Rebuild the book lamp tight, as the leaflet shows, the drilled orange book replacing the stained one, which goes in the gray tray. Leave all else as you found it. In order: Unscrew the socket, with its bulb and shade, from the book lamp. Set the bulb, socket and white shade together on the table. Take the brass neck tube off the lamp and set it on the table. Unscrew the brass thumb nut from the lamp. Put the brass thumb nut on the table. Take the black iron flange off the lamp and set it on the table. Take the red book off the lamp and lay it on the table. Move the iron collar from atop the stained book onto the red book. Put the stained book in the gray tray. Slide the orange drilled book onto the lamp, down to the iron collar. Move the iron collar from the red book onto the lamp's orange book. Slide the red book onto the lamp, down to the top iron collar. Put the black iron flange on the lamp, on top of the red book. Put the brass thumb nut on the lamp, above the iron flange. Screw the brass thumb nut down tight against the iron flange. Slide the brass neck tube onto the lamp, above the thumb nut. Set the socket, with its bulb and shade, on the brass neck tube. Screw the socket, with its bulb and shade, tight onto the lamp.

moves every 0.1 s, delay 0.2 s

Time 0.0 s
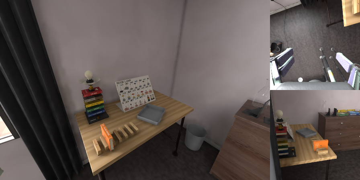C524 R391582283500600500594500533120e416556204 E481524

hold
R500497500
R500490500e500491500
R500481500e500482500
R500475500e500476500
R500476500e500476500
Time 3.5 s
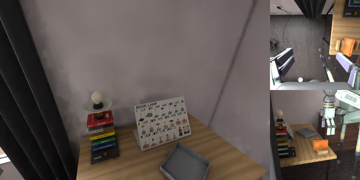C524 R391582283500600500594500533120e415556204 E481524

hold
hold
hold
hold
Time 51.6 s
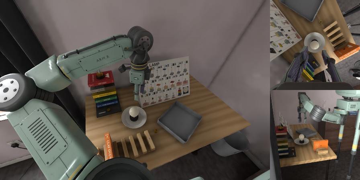C544 R497592338500600499468500405043e421554296 E480544

R458475529501528501500e499492493
R459477529500527501504e501489494
R457480530501527501500e502492497
R456483530501528501500e503496501
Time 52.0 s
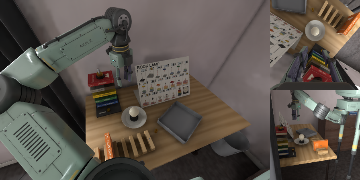C544 R480581350501600500434500425046e419549290 E480544

R455488531500529500500e504495502
R455493532500528501500e506494505
R454497532501527501500e505501509
R457502530501525501503e505507512
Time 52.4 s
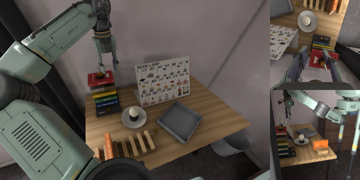C544 R462573362501600499410501457048e420547290 E480544

R469510522501518501500
R485515512501510501500
R494511505
R498505502
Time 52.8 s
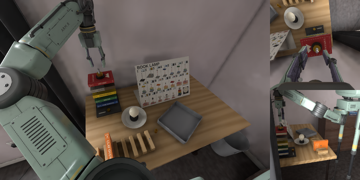C544 R444575374501600499400501491051e422550294 E480544

hold
hold
hold
hold
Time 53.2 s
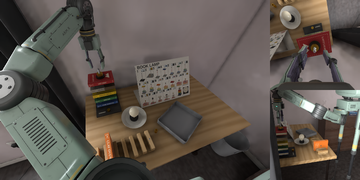C544 R443577375500600500400500493051e421550295 E480544

R500507500500500500497
R501515500500500500493
R500523500
R500524501500501500497e494511497
R500520501e496507498
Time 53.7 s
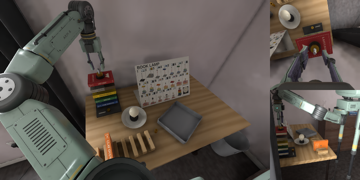C544 R443581375500600500400500493044e420552294 E480544

R500513500500500500500
R500506500
hold
hold
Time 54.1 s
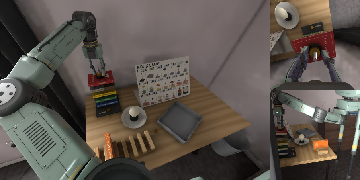C544 R443588375500600500400500493041e418556293 E480544

R500500499500500500485
hold
R500501500
hold
hold
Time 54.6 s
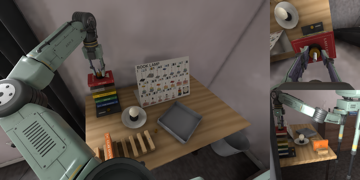C544 R443588375500600500400500493033e418556293 E480544

hold
hold
hold
R500500500500477500500e502484494
R500500500500454500500e503479492
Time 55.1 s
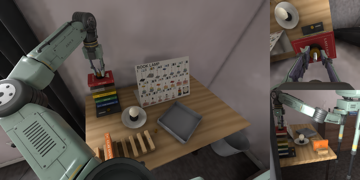C544 R443588375500600500400500494032e418556293 E480544

R500500500500443500500
R500500500500441500500e502488495
R500500500500442500500
R500500500500442500500
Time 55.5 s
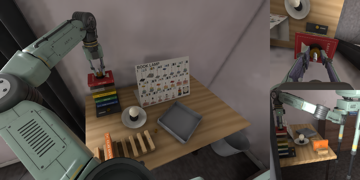C544 R443588375500600500417500445032e419550291 E480544

R500500500500442500500
R500500500500443500500e503491498
R500500500500442500500
R500500500500442500500e504488497
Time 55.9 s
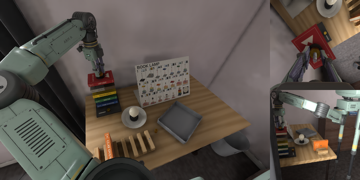C544 R443588375500600500495500400032e420546290 E480544

R500500500499442500500
R500500500499442500500e501500501
R500500500500442500500
R500500500500441500500
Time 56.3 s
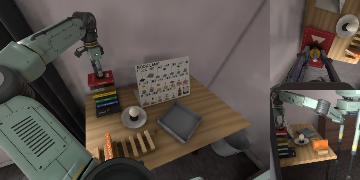C544 R443588375500600500562500422032e421543289 E480544

R500500500500442500500e499503501
R500500500500443500500
R500500500500442500500
R500500500500443500500e500501502
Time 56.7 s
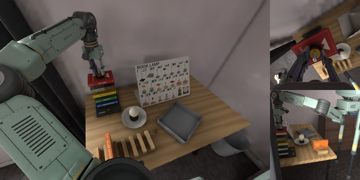C544 R443588375500600500600500493032e421543289 E480544

R500500500500442500500
R500500500500442500500e500501501
R500500501500442500500
R500500501500442500500
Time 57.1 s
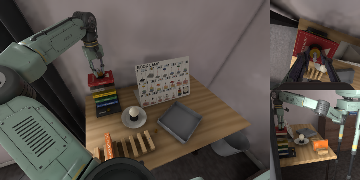C544 R443588375500600500573500568032e421544289 E480544

R500500501500442500500e499503501
R500500501500441500500
R500500501501441500500
R500500501501446500500
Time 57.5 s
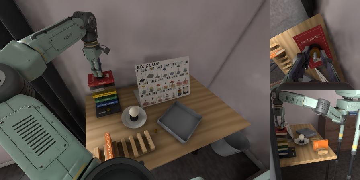C544 R443588375500600500499500600032e421543290 E480544

R500500501501466500500
hold
R500500501500498500500
Re502496499
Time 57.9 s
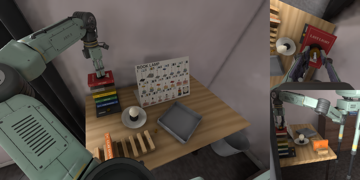C544 R443588375500600500433500574032e422542289 E480544

hold
hold
R500500501501502500511
R500500501501507500500
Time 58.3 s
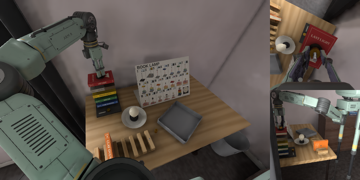C544 R443588375500600499432500573032e422541289 E480544

R500500500500526500500
R500500500500545500500e496510503
R500501500500556500500
R500500500500557500500e497512504
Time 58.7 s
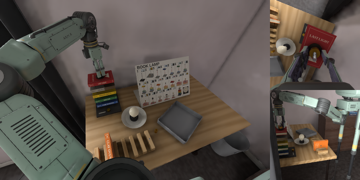C544 R443588375500600500452500588043e421543289 E480544

R501500500500557500500
R500500500500558500500e498510504
R500501500500559500500
R500500500500558500500e498509503
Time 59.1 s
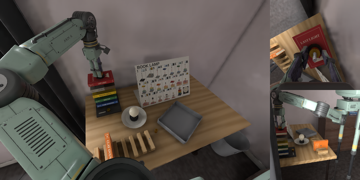C544 R444588375500600500531500595043e420548291 E480544

R500500500500557500500
R500500500500558500500e498508502
R500501500500557501500
R501500500500558501500e499507502
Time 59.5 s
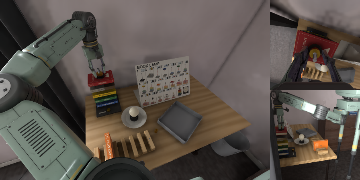C544 R443588375500600500587500549043e419551292 E480544

R501500500500558500500e501498500
R500500500500557500500e501495498
R499500499500558500500
R500500499500558500500e499504501
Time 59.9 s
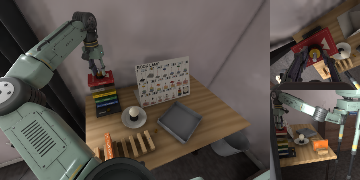C544 R444588375500600500595500470043e419554292 E480544

R500500500500558500500e501495500
R500499500500558500500e501495499
R499500500500557500500
R500501500500559500500e499505501
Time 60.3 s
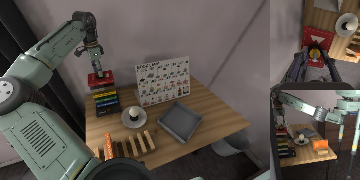C544 R443588375500600500533500406043e419553292 E480544

R500501500500558500500e500495497
R500499500500557500500
R499499500500558500500e500503501
R500501501500558500495e500502500
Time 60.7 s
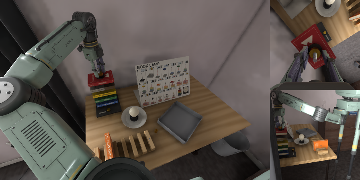C544 R444588375500600500462500408043e419553292 E480544

R500500500501558500500e500499501
R500500500501555500484
R500500500500533500500
R500501501500507500500
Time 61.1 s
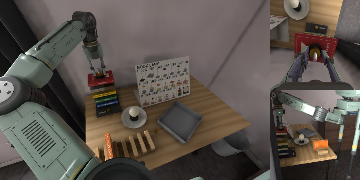C544 R443588375500600500406500466038e419554293 E480544

R500500500500477500500e501494498
R500500500500455500500
R500500500500444500500e501490496
R500500500500442500500
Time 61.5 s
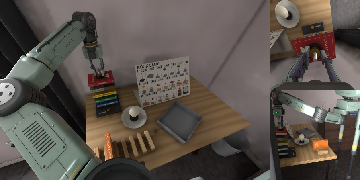C544 R443588375500600500404500473032e418554293 E480544

R501500500500441500500e502489496
R501500500500441500500
R501500500500442500500e503488497
R501500500500442500500
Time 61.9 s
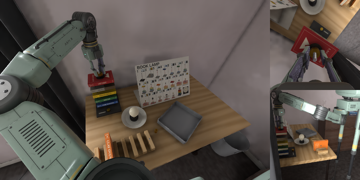C544 R443588375500600500445500416032e419551291 E480544

R500500501500441500500e504487497
R500500501500442500500
R500500501500441500500e505486497
R500500501500442500500e502494498
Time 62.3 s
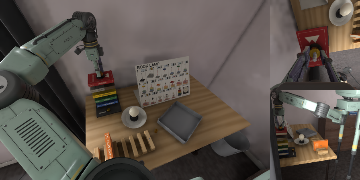C544 R443588375500600500524500403032e420547290 E480544

R500500501500441500500
R500500501500443500500
R500500501500443500500e500502501
R500500501500442500500
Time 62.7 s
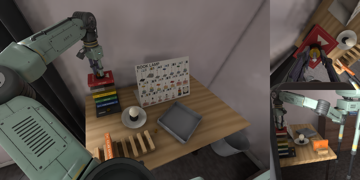C544 R443588375500600500593500463032e421543289 E480544

R500500501500442500500
R500500501500441500500e499502500
R499500501500442500500
R499500501500442500500e499502500
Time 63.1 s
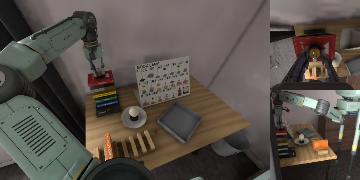C544 R444588375500600500594500533032e421543289 E480544

R499500501500441500500
R499500500500441500500
R499500500500441501500e500501501
R499500500500442501500
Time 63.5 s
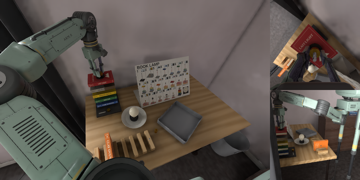C544 R444588375501600500529500596032e421543289 E480544

R499500500500441500500
R499500500500446500500
R500500500500466500500
R500500500500486500500
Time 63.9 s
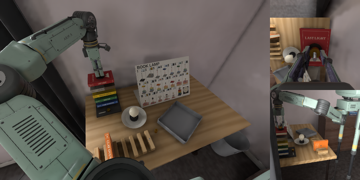C544 R443588375500600500458500591032e421543289 E480544

hold
hold
R500500500500501500511
R500500500500506500500e501498499
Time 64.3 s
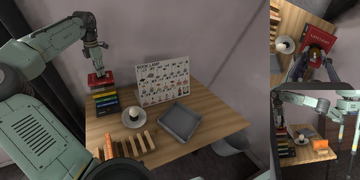C544 R443588375500600500432500574032e422542289 E480544

R500500500500525500500
R500500500500546500500e497508502
R500500500500556500500
R500500500500557500500
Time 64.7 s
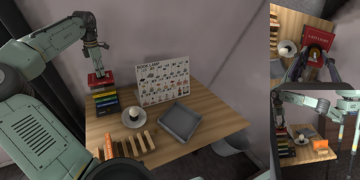C544 R443588375500600500452500588043e422542289 E480544

R501500500500558500500e496512503
R500500500500559500500
R500500500500557500500e498509503
R500501500500558500500
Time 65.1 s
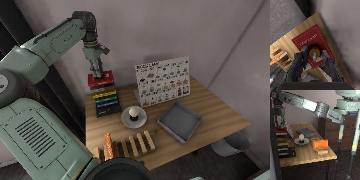C544 R444588375500600500531500595043e420547290 E480544

R500501500500557500500e498509503
R500500500500559500500
R500500500500559500500e499508503
R501500500500557500500
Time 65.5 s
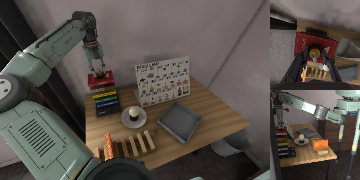C544 R443588375500600500591500540043e419551292 E480544

R500500499500558501500e501496500
R500500500500557500500e501494498
R500499499500559500500
R500500500500559500500e499507502
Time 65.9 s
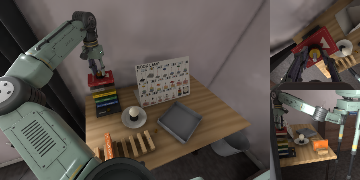C544 R443588375500600500588500452043e419553292 E480544

R500501500500557500500e500497498
R500500500500557500500e501494498
R500499500500557500500
R500500500500558500500e499504501
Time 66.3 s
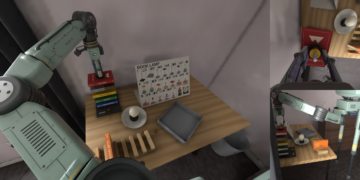C544 R443588375500600500522500403043e419553292 E480544

R500501500500558500500e500496498
R499500500500558500500e500496497
R499500500500557500500
R500500501500559500495e499505500
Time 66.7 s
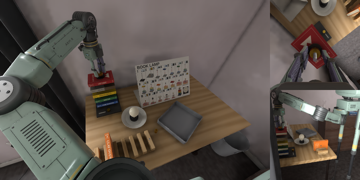C544 R443588375500600500452500412043e419553292 E480544

R500500501500558500500e501495498
R500499500500554500483
R500500500500534500500e500500499
R500501500500508500500
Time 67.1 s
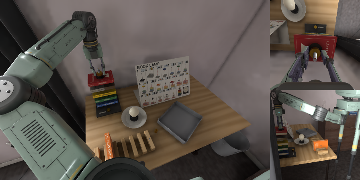C544 R443588375500600500403500475037e419553293 E480544

R500501500500477500500
R500501500500455500500e500493496
R500501500500444500500
R500501500500442500500e502489496
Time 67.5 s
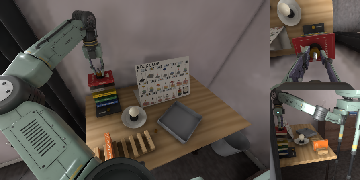C544 R443588375500600500407500463032e419552292 E480544

R500501500500442500500
R500501501500442500500e503488496
R500501501500442500500
R500501501500443500500e504487496
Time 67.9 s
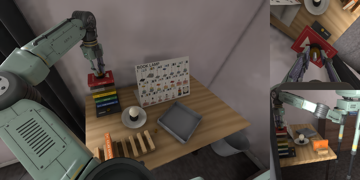C544 R443587375500600500455500411032e419549291 E480544

R500501501500443500500
R500501501500443500500
R500501501500442500500e500499500
R500501501500442500500
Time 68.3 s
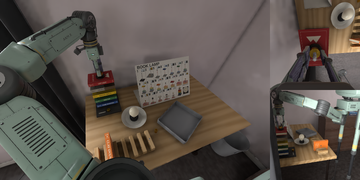C544 R443587375500600500544500410032e421543289 E480544

R500501501500442500500e499503501
R500501501500443500500
R500501501500441500500
R500501501500443500500e500501501
